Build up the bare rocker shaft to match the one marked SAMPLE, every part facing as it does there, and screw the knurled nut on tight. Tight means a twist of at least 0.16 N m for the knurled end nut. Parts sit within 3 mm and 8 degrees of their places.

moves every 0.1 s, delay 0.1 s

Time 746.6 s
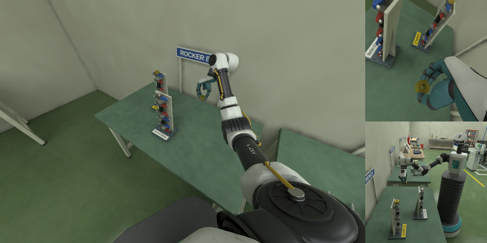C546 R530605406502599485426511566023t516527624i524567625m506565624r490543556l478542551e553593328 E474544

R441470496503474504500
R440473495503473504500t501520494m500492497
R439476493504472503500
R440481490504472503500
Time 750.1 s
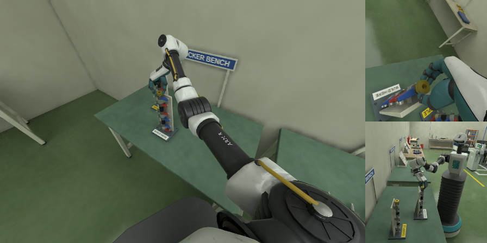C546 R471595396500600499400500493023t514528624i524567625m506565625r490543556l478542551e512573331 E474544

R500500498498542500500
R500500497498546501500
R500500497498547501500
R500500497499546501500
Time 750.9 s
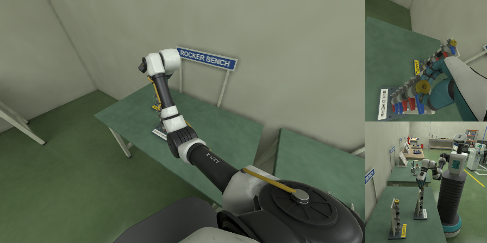C546 R471595396493600498462499593023t514528624i524567625m506566625r490543556l478542551e503596317 E474544

R499500496499546501500
R499499496500546501500
R498499496500547501500
R498500497500547501500
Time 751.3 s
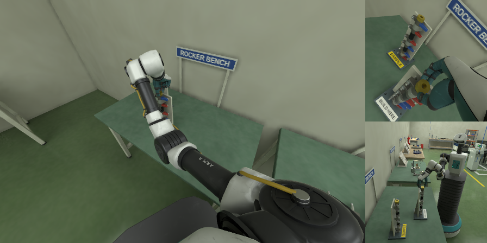C546 R471595395491600503527500596024t516528624i523568625m506566624r490543556l478542551e493595311 E474544

R497500497500546500500
R497499497501545500500
R497499497501542501500
R497499497501536501500
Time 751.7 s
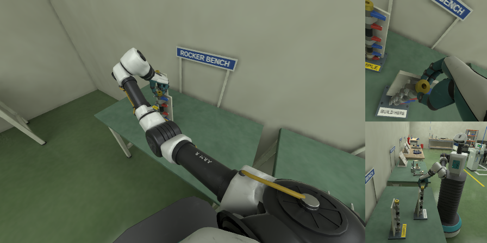C546 R471595395493599509580500560024t516528624i523568625m506566624r490543556l478542551e488585312 E474544

R498499498501529500500
R498499498500519500500
R498499498500511501500t502519494i498486496m500492498
R499499498500505501500
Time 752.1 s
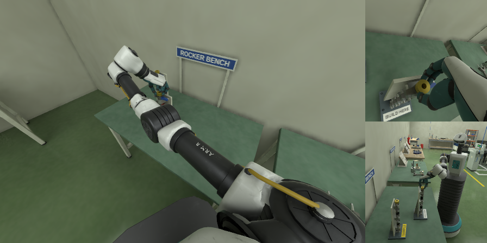C546 R470595395497599512596500528024t516528624i523568625m506566624r490543556l478542551e486571315 E474544

R499499498500502500500
hold
hold
Rt501515496i499489497m500494498
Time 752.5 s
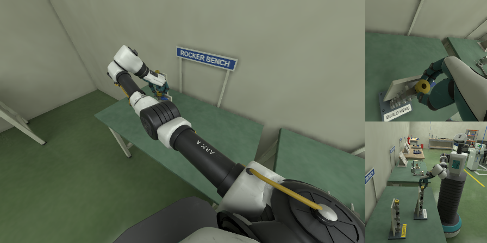C546 R470595395497599512597500525026t515527624i523569626m506567625r490543556l478542551e486568316 E474544

Rt500505499i500496499m500498499
Rt500499500i500501500m500501500
Rt500497500i499503500m500503500
Rt500495500i499505500m500505500
Rt500492500i500506500m500507500r500498504l500499501
Rt500495500r500499504l501498505
Ri501500500m500503501r500498507l500499504
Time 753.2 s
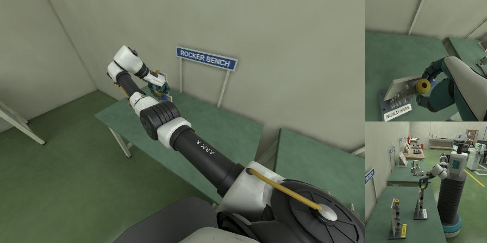C546 R470596395497599512597500525039t515520624i523575626m506574625r490541559l478540553e487568316 E474544

R500498498500499500500l500499503
R501498498500495500500r500500503l500500502
R500498498500490500500m500499500r500500502
R500499498499482499500r500500502l501500502
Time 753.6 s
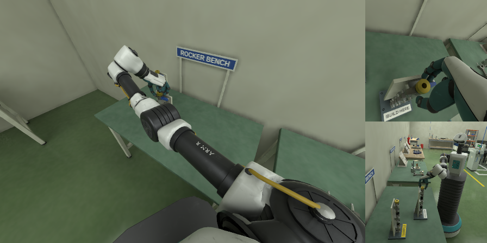C546 R471595395496599511596500529039t515520624i524574626m506574626r490541563l478540556e487570316 E474544

R500498499498473499500r500500502
R501499499498465499500r500500502l501500502
R501498499498459498500
R501499499499455497500
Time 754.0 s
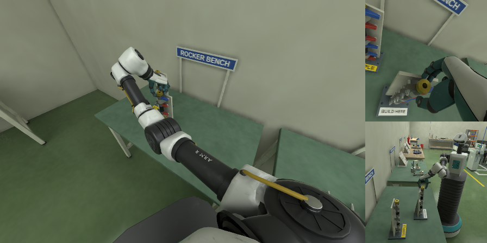C546 R471596395493600506576501565039t515520624i524574626m506574626r490541566l479540558e488582313 E474544

R500498499499454497500l500499501
R500499499499453497500
R500498499499453496500
R500498500500453496500
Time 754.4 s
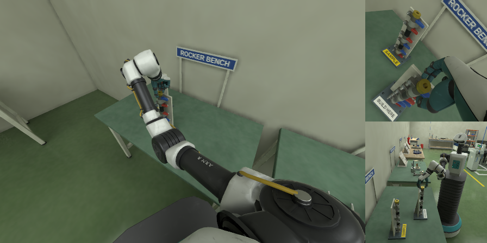C546 R471596395495600501519500598039t515520624i524574626m506574626r490540566l478539560e492593311 E474544

R499498499501454497500
R500498499501453497500
R500498499501453497500
R499498499502453497500
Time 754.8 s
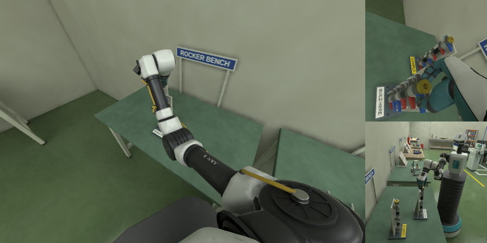C546 R471596396501600500454500589039t515520624i524574626m506574626r490540566l478539560e499596315 E474544

R499498498502454498500
R499498498502454499500
R500498498503454499500
R500499498503454499500
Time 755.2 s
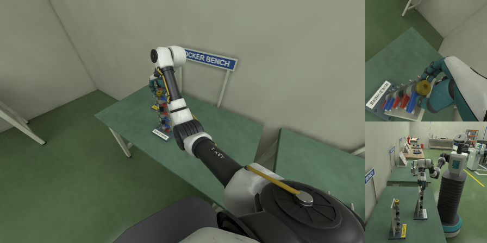C546 R471596396502600506406500533039t515520624i524574626m506574626r490540566l478539560e510590324 E474544

R500499498502455500500
R500498498502461500500
R500497498502468501500
R500498498502478501500
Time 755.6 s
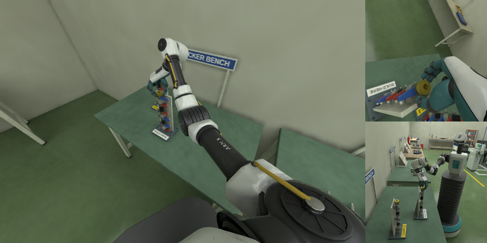C546 R470596396498600510403500477039t515520624i524574626m506574626r490540566l478539560e512578329 E474544

R500498498501486500500t500505500i500494500m500495500
R500498498500493500500
Rt500505500i500494500m500494500
Rt500504500i500494500m500494500
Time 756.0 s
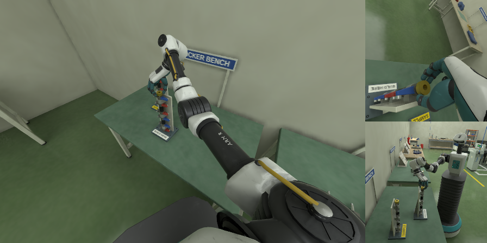C546 R471596396496599510407500464029t515524624i524568626m506569626r490540566l478539560e512573331 E474544

Rt500501500i500494500m500494500
Ri500498500m500499500
Rt500508498i499496498m500497498r500500499l500501499
Rt501518495i499493497m500494496r500500497l501500497
R500499498501501500500t502523493i498490496m500490495l501501497
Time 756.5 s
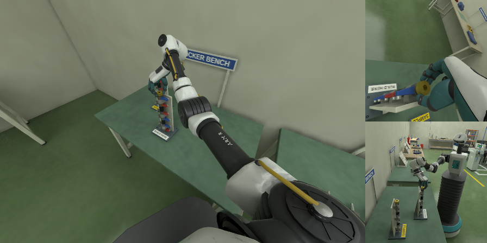C546 R471596396496599510407500464025t515525624i524566625m506566625r490540566l478539559e512573331 E474544

R500498498500506500500t502521494i498489497m500491496r500500497
R499498498500513500500m500490497r500500497l501501498
R499498498499523499500l500500498
R499498498498532499500r500500497l500500498
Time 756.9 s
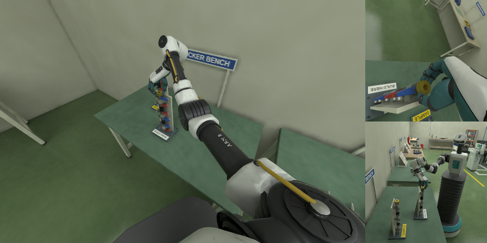C546 R471596396497599510403500477024t515527624i524565625m506565625r490540562l479540556e512580329 E474544

R499499499498540500500
R500499498498545501500t503520494r500501497l500501498
R500498498498548501500
R500499498498548501500
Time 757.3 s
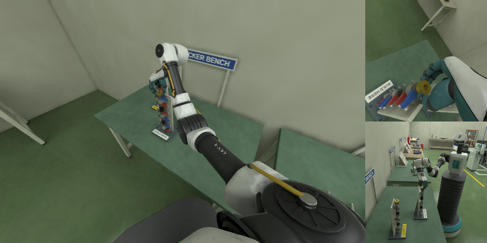C546 R471596396501600507406499535023t514527624i524565625m506566625r490541559l478540553e509592322 E474544

R500499498498549501500r500501498l500501498
R500499498498550501500
R500499498498549501500
R500499497499549501500r500501499
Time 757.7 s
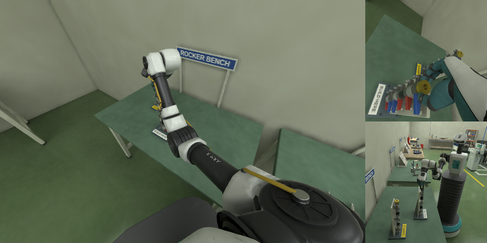C546 R471596396502600502451499587023t515527624i524566626m506566625r490542557l478542551e499596314 E474544

R500499497499549501500
R500499497499549501500
R499499497500548501500
R499499497500549501500
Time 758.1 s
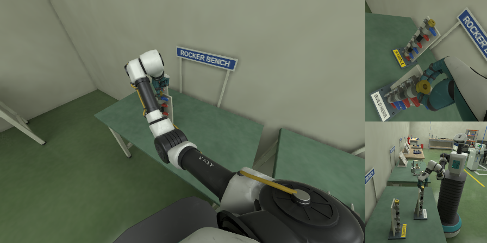C546 R471596395499600501519500598023t515527624i524566626m506566625r490543556l478542551e491592310 E474544

R499499497500549501500
R499499496500547501500
R499499496501541501500
R499498496501533501500
